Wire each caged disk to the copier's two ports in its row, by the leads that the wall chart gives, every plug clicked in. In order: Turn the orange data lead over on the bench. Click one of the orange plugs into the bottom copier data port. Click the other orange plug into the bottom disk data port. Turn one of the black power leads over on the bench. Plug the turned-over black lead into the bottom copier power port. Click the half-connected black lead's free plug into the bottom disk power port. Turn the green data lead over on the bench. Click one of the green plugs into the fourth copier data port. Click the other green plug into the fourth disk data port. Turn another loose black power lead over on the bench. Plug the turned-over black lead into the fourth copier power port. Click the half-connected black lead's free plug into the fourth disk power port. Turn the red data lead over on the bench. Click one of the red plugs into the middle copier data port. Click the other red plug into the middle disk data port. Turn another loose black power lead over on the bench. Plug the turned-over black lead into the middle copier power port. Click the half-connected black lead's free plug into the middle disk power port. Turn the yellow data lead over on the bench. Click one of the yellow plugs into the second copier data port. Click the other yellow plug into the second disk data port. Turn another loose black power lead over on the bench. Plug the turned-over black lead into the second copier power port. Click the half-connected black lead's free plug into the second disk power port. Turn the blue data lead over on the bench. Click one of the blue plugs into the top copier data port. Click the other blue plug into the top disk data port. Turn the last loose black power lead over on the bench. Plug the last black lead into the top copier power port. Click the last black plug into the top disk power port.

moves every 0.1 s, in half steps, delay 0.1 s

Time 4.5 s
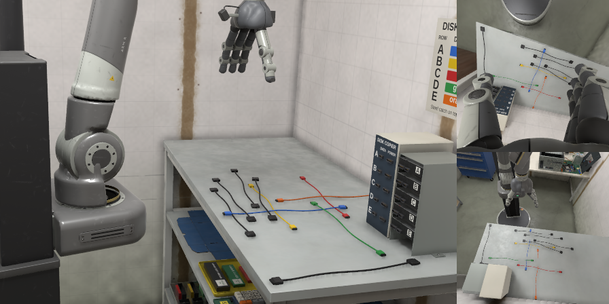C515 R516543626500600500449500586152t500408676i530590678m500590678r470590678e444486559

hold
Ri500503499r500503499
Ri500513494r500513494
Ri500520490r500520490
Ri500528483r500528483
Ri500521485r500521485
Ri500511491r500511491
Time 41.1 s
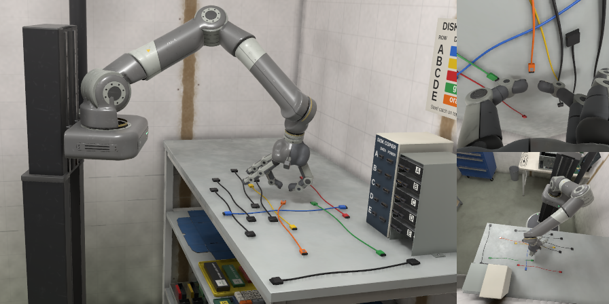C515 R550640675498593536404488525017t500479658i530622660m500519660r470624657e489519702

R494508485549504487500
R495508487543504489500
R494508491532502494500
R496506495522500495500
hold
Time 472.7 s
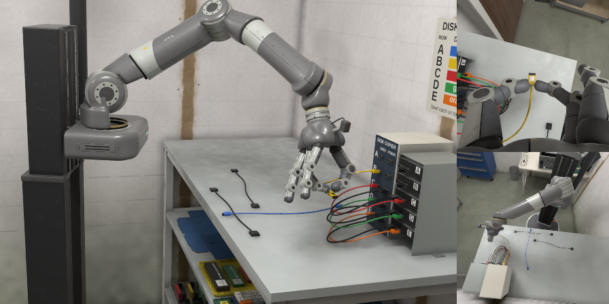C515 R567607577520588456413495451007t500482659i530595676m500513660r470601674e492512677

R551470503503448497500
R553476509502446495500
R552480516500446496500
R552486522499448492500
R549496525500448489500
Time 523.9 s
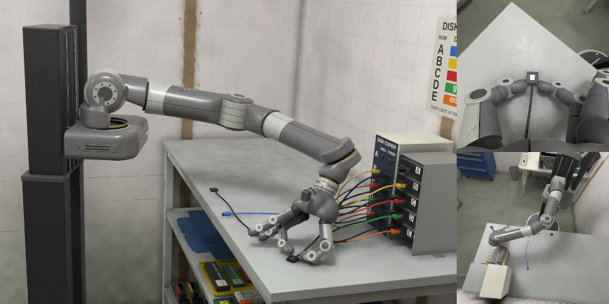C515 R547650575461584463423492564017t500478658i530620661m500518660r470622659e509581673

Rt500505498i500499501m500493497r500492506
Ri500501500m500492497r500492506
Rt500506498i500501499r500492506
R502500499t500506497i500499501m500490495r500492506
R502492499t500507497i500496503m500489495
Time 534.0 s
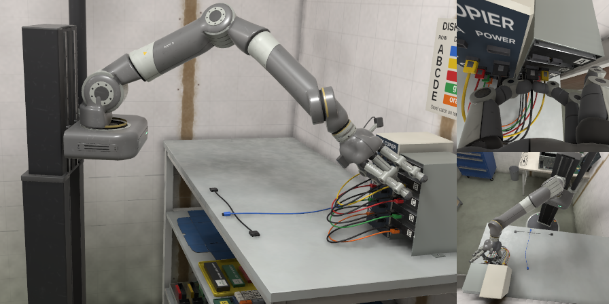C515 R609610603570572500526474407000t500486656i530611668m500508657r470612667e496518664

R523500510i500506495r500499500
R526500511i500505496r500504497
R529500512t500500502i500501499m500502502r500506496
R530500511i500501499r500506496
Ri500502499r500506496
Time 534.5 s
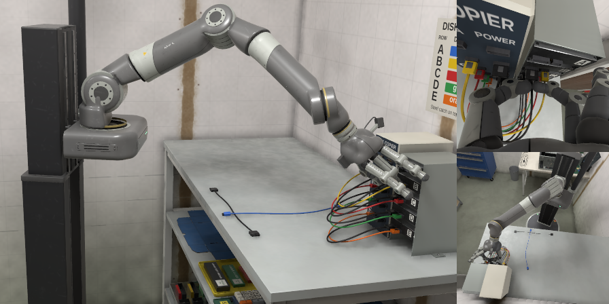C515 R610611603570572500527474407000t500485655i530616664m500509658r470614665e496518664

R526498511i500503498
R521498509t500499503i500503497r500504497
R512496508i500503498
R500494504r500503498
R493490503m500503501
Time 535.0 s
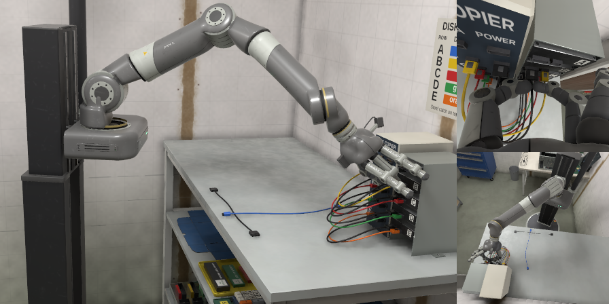C515 R609610604570571500527474407001t500485656i530621660m500510659r470621660e496517664

R487486499t500495501i500502498m500507501r500502498
R483484496t500490502i500503497m500511501r500502498
R484484493t500490500m500511500r500503497
hold
R497496499m500504500
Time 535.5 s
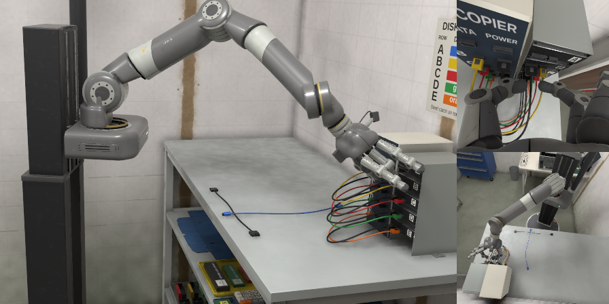C515 R606606603570571500526474407021t500477658i530624657m500521660r470624658e493514664

R500500500
R501500502
hold
hold
R500496500
R500488500e501492504
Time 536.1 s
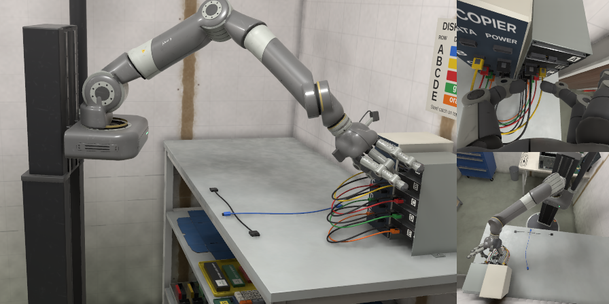C515 R606606603570571500526474407026t500475657i530624657m500523660r470624657e493513664

R500476500e501478504
R500464500e501466502
R500454500e498458501
R498450501e498456501
R498456501e498458501
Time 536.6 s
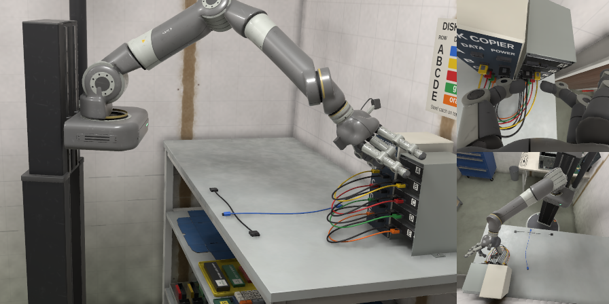C515 R606597603570571500526474407026t500475657i530624657m500523660r470624657e493506664

R500462500e500462500
R500462500e500462500
R500462500e500462500
R500460500e500462500
R500462500e502462499
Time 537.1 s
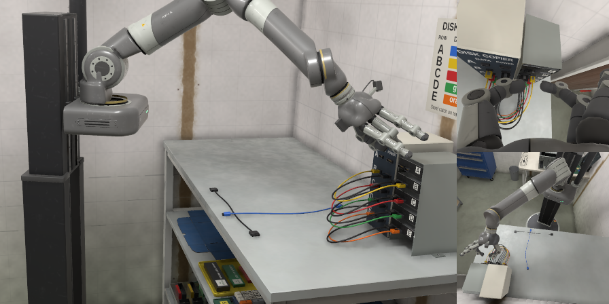C515 R606586603570571500526474407026t500475657i530624657m500523660r470624657e493495665

R500462500e502460499
R500458500e500458500
R500458500e500460500
R500462500e500462500
R500462500e500462500
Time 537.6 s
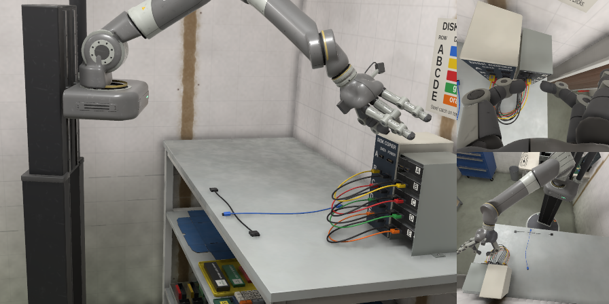C515 R606573603570571500526474407026t500475657i530624657m500523660r470624657e493482665

R500462500e500462500
R500462500e500462500
R500464500e502462499
R500470500e504464499
R498482501e504474499
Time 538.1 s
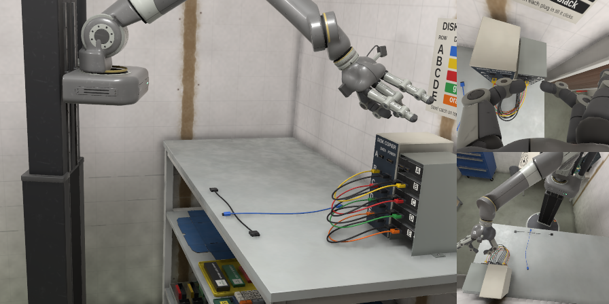C515 R606563603570571500526474407026t500475657i530624657m500523660r470624657e493471665

R497494499
R500498500
hold
hold
hold
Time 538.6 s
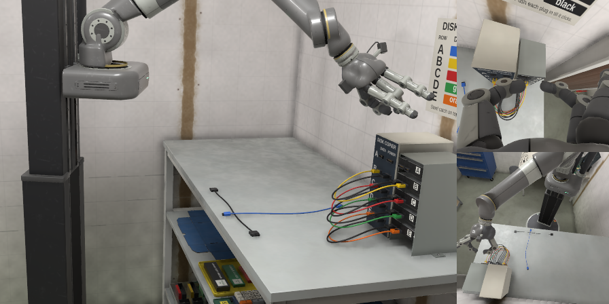C515 R606563603570571500526474407026t500475657i530624657m500524660r470624657e493470664

R493492499t500504500m500496500
R482484499501502502500t500506498i500498502m500493497r500498502
R466484501499506503500t500504500i500501500m500497500r500501500
R452490509500512504500t500504499i500499501m500494498r500498501
R440508518500524511500t500509496i500495505m500486493r500495504
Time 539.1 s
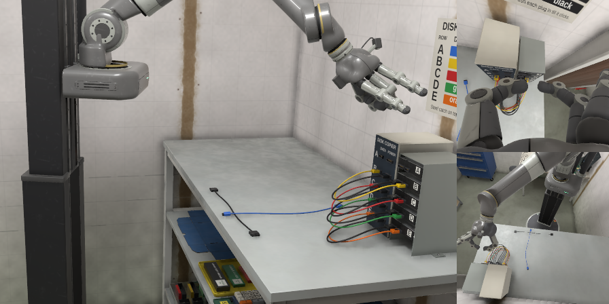C515 R599560603569573496522474406016t500479657i530625657m500518659r470624657e489464668

R436522524500536517500t500501500i500499500m500497499r500499500
R443530525501542519500t500497502i500503497m500505503r500503497
R453534523501544519500t500495503r500504497e510536606
R457536522502546521500e522568623
R460536525502548521500r500505496e522582612
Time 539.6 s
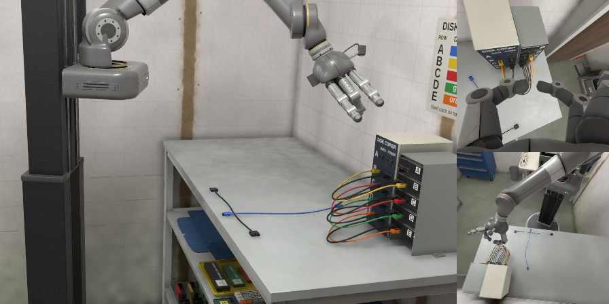C515 R584567608553582477493478403015t500480658i530624657m500518659r470618663e487464686

R460536525504548520500r500505496e520586593
R455538522507552523500r500504496
R449546523512562523500r500503497e521586552
R446554526514566524500e522578528
R444556527516566524500
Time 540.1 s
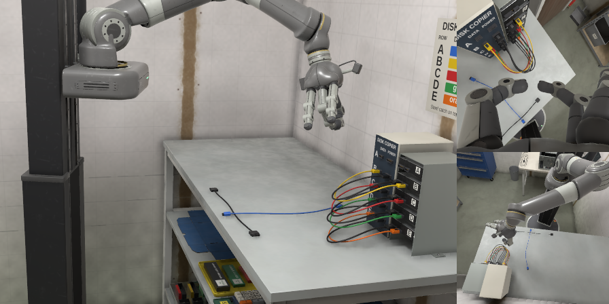C515 R571579615520592465449480417017t500479658i530624657m500519660r470624658e492486708

R443558525520566522500
R441560524525566518500
R441560524526566516500
R443558523527568513500
R443556523529568508500
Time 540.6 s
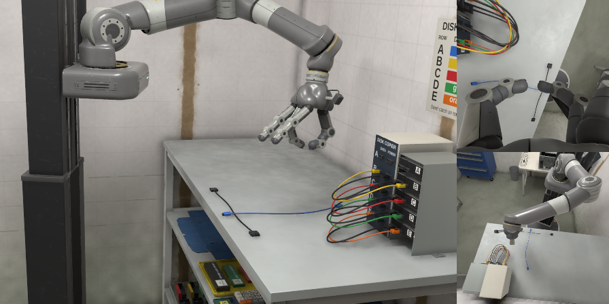C515 R554595623487598484411482458017t500479658i530624657m500519660r470624657e499500706

R443556523529566503500
R442556521529566501500e516516465
R442556521530566499500e514514466
R442554521530566494500e511510470
R442550521529566491500
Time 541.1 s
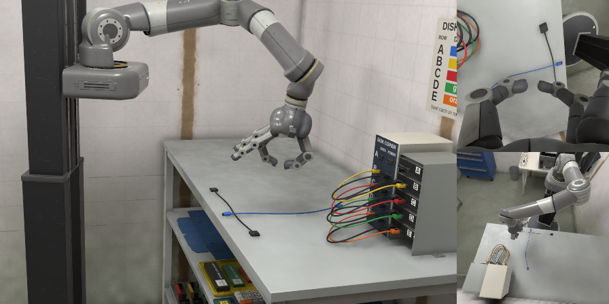C515 R537612630490597523403485521017t500479658i530624657m500519660r470624657e504505696

R442550521525566488500
R444548522524564486500
R446548522521564483500
R446548522520566479500e507522486
R446546522517566478500e508530493
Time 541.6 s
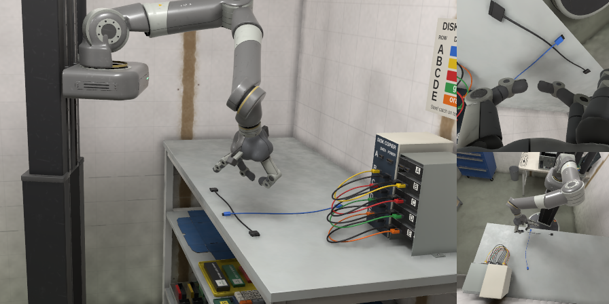C515 R524624636522589539428488568017t500479658i530624657m500519660r470625657e505506692

R448544521514564477500e508532488
R449544523511558478500e507538491
R450544525508548482500e506546493
R453542523503534486500
R458538519501520491500
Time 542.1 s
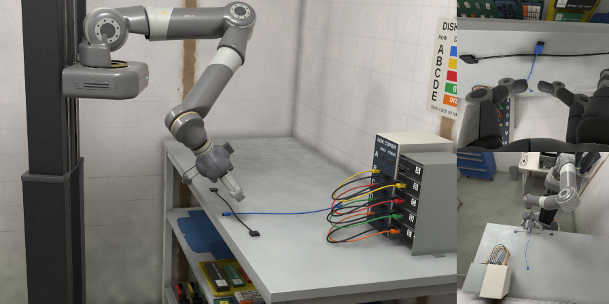C515 R509637643558577525474489596017t500479658i530624657m500519660r470625657e507519690

R467532513500510496500
R478522511502502499500
R488512507
hold
R498500501500500500500
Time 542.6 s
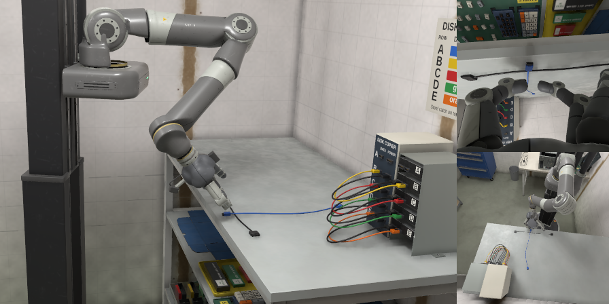C515 R504642645561576523477489597017t500479658i530624657m500519660r470625657e508524688

R500500500
hold
hold
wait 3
R499510498500506500500
R501520497500514500500e497516510
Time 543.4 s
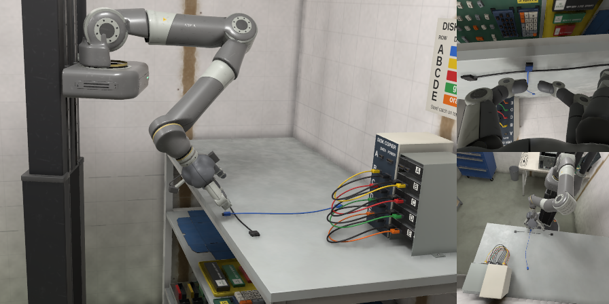C515 R504642645561576523478489597017t500479658i530624657m500519660r470625657e508525688

R501528497500516500500e498520505
R499532498500512500500e499524503
R499526498500508500500
R500518500
hold
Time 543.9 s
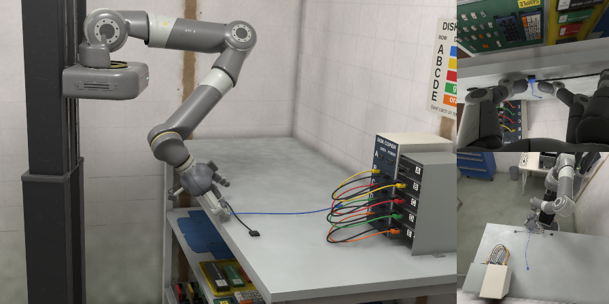C515 R504650645563576516489488599017t500479658i530624657m500519660r470625657e508530688

R500502500
hold
Rt500505500m500495500
hold
Rt500505500
Rt500504500m500495500
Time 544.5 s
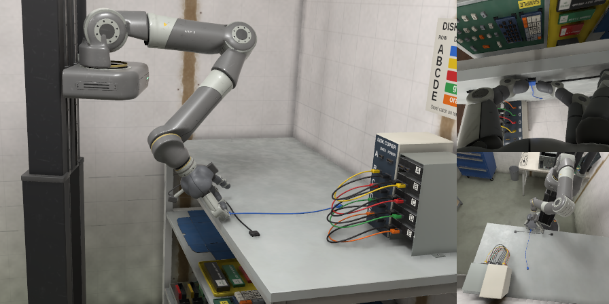C515 R504650645563576516489489599009t500482658i530624657m500515660r470625657e508531688

Rt500501500m500499500
Rt500500499i500499501m500497498r500499501
Rt500502498i500493506m500494497r500493506
Rm500494497
Rt500503498i500492506m500494497r500492506
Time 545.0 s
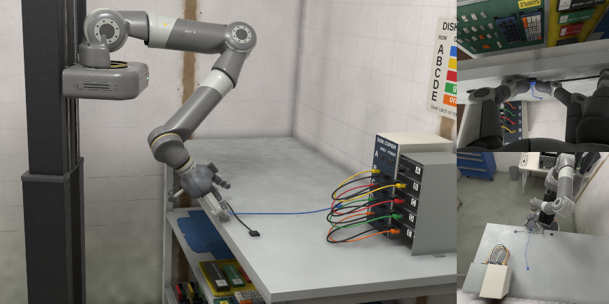C515 R504650645563576516489489599008t500483658i530621660m500514660r470621660e508530688

Ri500492506r500492506
Rt500504498i500492506r500492506
Ri500492506r500492505
Rr500492505
R502496499498498501500i500492506r500492505
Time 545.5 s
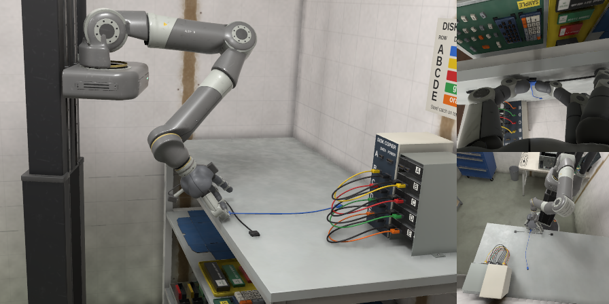C515 R504650645563576517489488599008t500483658i530618663m500514660r470609669e508530688

R501486497498496501500r500492505
R502466499498492505500i500492505r500492504
R502444499496484510500i500492505
R503424501493476516500i500492505r500496502e487420538
R506410500493468520500i500492505r500496502e480400547
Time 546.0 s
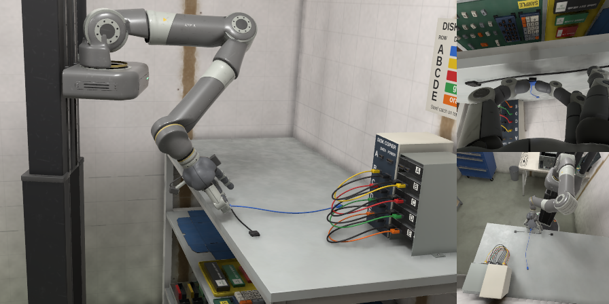C515 R504641644556580521480489597008t500483658i530607670m500514660r470598675e507517692

R509400501490464523500i500492504r500497501e467388548
R506396500488462524500e457390554
R507394501486460523500e447398560
R507394501486460523500i500496501e442408558
R507394501483462522500e434418557
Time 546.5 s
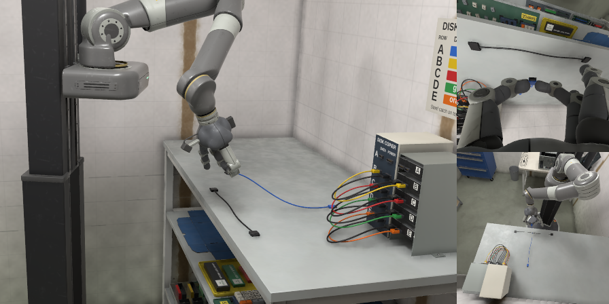C515 R506613645530592526449492586008t500483658i530597675m500514660r470594676e494488707

R509394501482462520500e433430557
R510394503480460519500
R508396503480460519500
R509398505479460517500
R516402507478460515500
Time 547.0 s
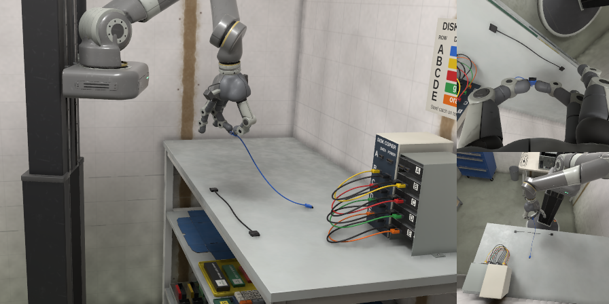C515 R507584645505599515422495563008t500483658i530594676m500514660r470595676e475472721

R531412513476462514500
R553428519474462510500
R573442526473460509500
R583452529473460509500
R584460531474460506500
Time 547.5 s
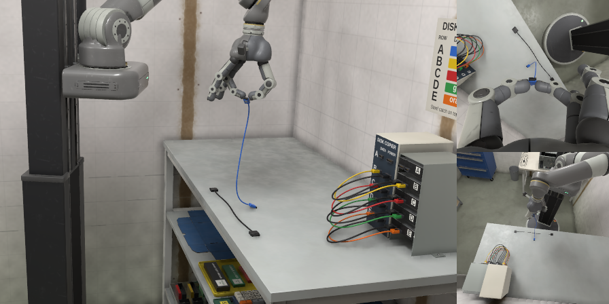C515 R520563650494599490405497531008t500483658i530594676m500514660r470595676e464473733

R582466532473460502500
R571466527474462500500
R557460522473462498500
R543454515475464497500
R529446512479468496500
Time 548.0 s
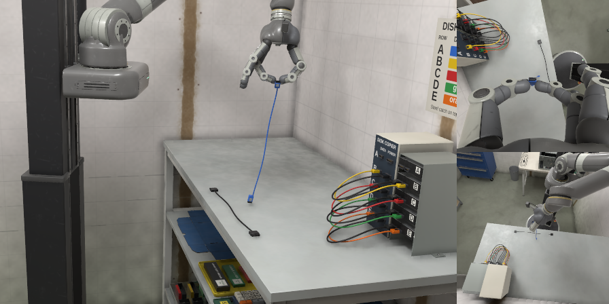C515 R539552656501593464400498495008t500483658i530594676m500514660r470595676e459478740

R521442509483474494500
R518442508490484496500
R515450505495492498500
R512464502
R507480501
